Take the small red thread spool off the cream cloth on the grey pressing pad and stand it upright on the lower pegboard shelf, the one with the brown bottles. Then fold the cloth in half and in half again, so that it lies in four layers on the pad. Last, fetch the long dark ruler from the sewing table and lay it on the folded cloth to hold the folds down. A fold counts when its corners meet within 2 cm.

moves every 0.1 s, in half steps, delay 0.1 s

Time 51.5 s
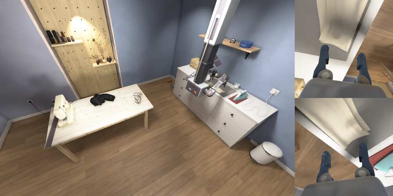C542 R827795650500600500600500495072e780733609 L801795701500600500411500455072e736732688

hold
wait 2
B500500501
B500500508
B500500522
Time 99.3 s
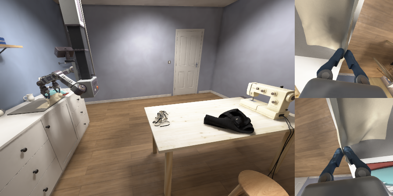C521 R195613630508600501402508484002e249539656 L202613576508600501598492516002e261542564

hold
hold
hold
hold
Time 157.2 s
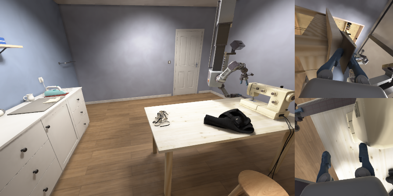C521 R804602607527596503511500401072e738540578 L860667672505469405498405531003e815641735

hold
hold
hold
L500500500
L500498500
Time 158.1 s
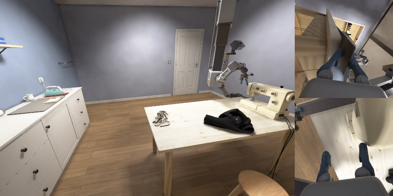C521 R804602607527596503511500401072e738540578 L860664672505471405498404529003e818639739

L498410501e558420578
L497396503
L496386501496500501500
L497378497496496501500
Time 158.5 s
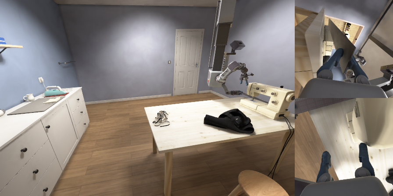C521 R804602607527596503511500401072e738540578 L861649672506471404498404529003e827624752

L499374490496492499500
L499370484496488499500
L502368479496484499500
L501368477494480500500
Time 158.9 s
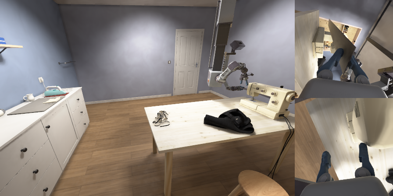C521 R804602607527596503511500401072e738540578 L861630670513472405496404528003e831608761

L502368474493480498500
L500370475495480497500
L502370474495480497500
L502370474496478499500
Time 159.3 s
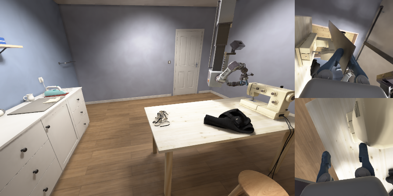C521 R804602607527596503511500401072e738540578 L862609665525471408492404528003e830598766

L502370474495478497500
L500372475495478497500
L501378477495480497500
L502386479496482499500
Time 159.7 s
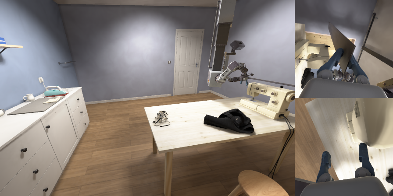C521 R804602607527596503511500401072e738540578 L862589661538471412488404526003e831591766

L500402481496484499500
L502422485495488497500
L501448491495492497500
L500468494
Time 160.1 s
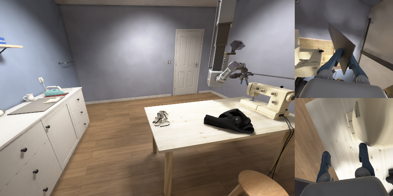C521 R804602607527596503511500401072e738540578 L862576659545471416486404526003e832585765

hold
hold
hold
hold
L500498500496500499500 B499499499
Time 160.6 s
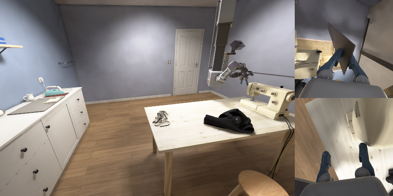C521 R804602607527596503511500401072e738540578 L862574658545470416485405526003e833584764

B498495496
B496490491
B493485485
B490480480
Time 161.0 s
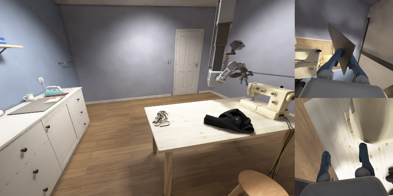C521 R800602603527596502508500400072e733540576 L859574653544470415486405527003e832585759

B488475476
B486470471
B483465467
B481461462
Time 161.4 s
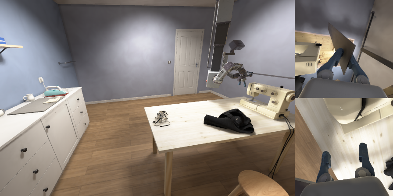C521 R783602590527596500500500400072e714540569 L847574635537470412488405528003e828585744

L498500501 B478457458
B476453454
L500500500496500499500 B474449451
B473446447
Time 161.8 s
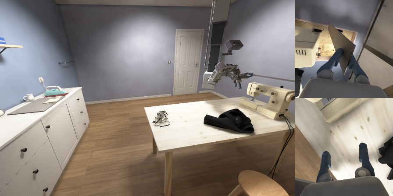C521 R755602573527596497487500401072e684540560 L824574609525470408492405529003e820585719

B471443444
L498498501497500499500 B469440441
L498498501 B468438439
B467436437
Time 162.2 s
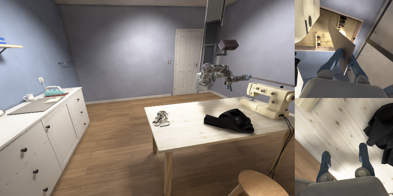C521 R716602556526596492471500404072e643540555 L790574580509469405497405531003e804585689

B465434436
B464433434
B464432433
B464431432
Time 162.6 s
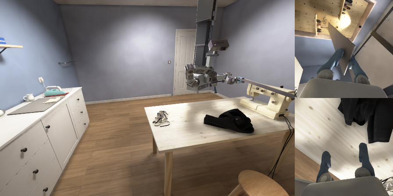C521 R668602545524596487453500412072e597540558 L746574554491469405503405531003e780585659

B464431432
B464431433
B464432433
B464433434
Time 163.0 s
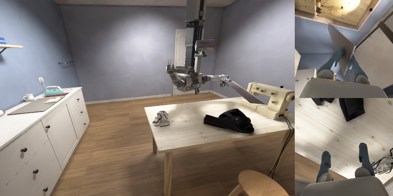C521 R618602543521596483437500422072e551540569 L696574537472469409509405529003e750585633

B465435435
B467436437
B468438439
B469440442
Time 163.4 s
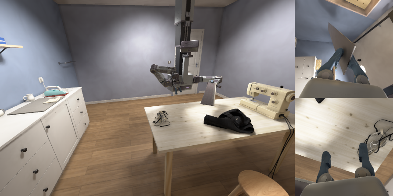C521 R572602550518596479424500435072e511540589 L647574530456469416514405527003e718585614

B471443444
B473446447
B474449450
B476453454
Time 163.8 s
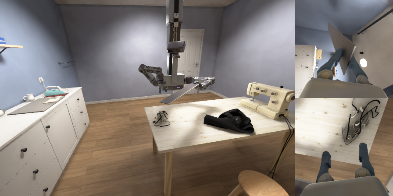C521 R534602562514596477415500448072e480540610 L606574531444469423518405525003e689585603

B478457458
B481461463
B483466467
B486470471
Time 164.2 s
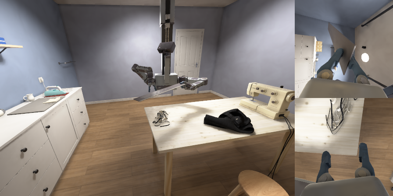C521 R509602575512596475409500458072e460540629 L576574536435469430521405523003e667585598

B488475475
B491480481
B493485486
B496490491
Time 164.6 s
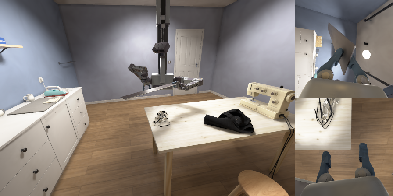C521 R496602583510596475407500463072e451540639 L561574540431469434522405521003e655585597

B498495495
B501498497
B505496495
B509492490
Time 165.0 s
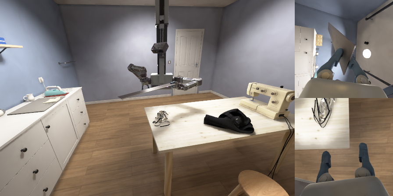C521 R494603584510596475406500465072e449540641 L558574540430469435522405521003e652585595

B514488484
B518484479
B522480475
B526476470
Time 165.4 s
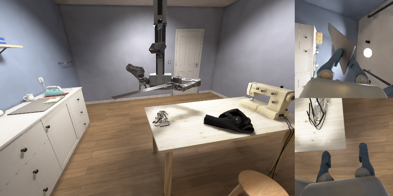C521 R483603581508596474405500470072e441540640 L544574534427469439523405520003e642585583

B530473466
B533470462
B536467458
B539463454
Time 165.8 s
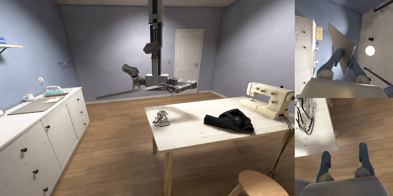C521 R461603577506596473402500480072e426540640 L517574523421469447525405517003e620585562

B542460450
B545458447
B547456444
B549453442
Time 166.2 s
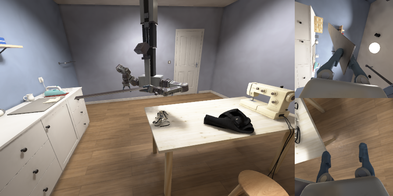C521 R430602576501596473400500495072e405540644 L478574514414469460528405513003e585585537

B551451440
B553449438
B554448436
B554447434
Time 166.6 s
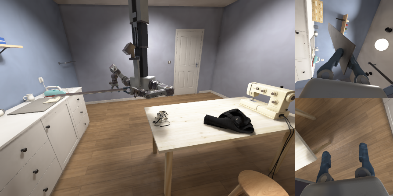C521 R394602580497596473401500513072e381540651 L429574511408469476530405508003e539585514

B555447433
B556446433
B556446434
B556446434
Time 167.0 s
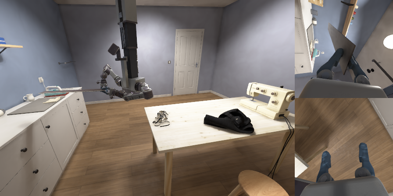C521 R356602592491596474405500532072e358540664 L378574517405469494531405502003e487585499

B555447434
B554448435
B553449437
B552450438
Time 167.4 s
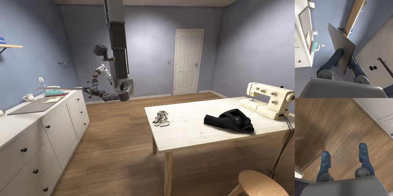C521 R323602610487596476413500549072e338540681 L330574532406469512531405496003e433585495

B551452440
B548454443
B546456446
B544459448
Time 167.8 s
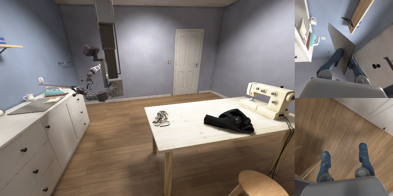C521 R296602631483596479423500563072e323540699 L290574554409469528529405491003e386585499

B541462451
B538465455
B535468460
B532476464
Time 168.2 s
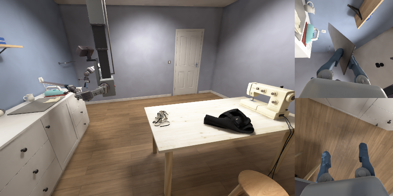C521 R278602651480596481432500573072e314540714 L262574575413469540528405487003e350585508

B529488468
B526497472
B521500477
B517500481
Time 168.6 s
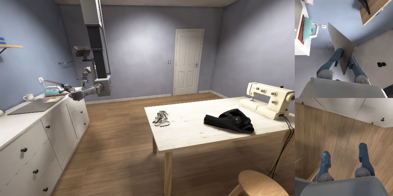C521 R269602658479596483438500578072e310540718 L247574584417469547527405485003e328585510

B512500486
B508500491
hold
hold
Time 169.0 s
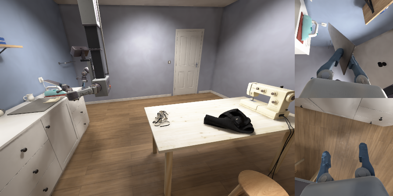C521 R266602660478596484440500580072e309540719 L242574586418469549526405484003e321585511

hold
L500504500
L497512499
L497536497501496502500
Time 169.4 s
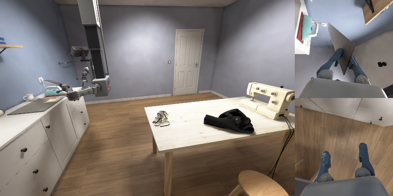C521 R267602660478596484440500580072e309540719 L242575586418469549527405484003e321585511

L496558493503492501500
L494586489503488501500
L494602487503488501500
L492616488501488502500
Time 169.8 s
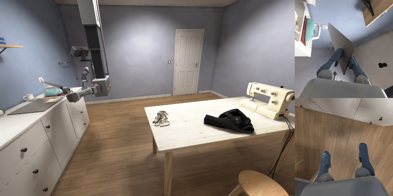C521 R267602660478596484440500580072e309540719 L241586585416468544528405485003e319592512

L492618488501488502500
L491618490500488500500
L490614495500490500500
L489608499
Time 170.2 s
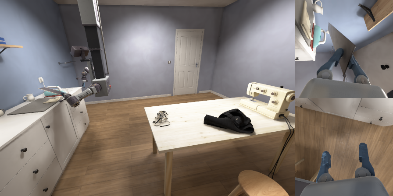C521 R267602660478596484440500580072e309540719 L240607583413468538529405487003e315602516

L487602506e485562532
L485596507
L485588507
L489574506
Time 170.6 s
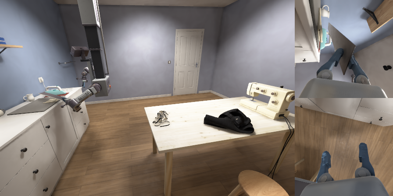C521 R267602660478596484440500580072e309540719 L238621584413468538529405487003e312612522

L493560504
L497548503
L500538500
L500530500
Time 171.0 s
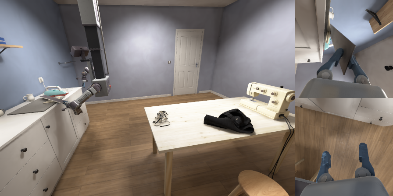C521 R267602660478596484440500580072e309540719 L237630585413469538529405487003e311617525

L500524500
L500518500
L500510500
hold
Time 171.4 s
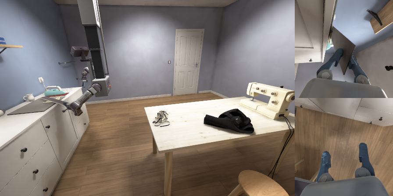C521 R267602661478596484440500580072e309540719 L237634585413469538529405488003e311619527

hold
L500500500
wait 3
L500500500500500500524
hold
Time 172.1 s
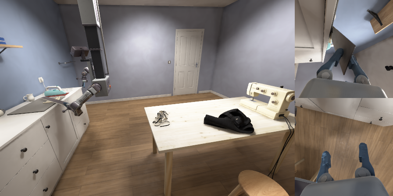C521 R267602660478596484440500580072e309540719 L237634585413469538528405488003e311619527

hold
hold
hold
hold
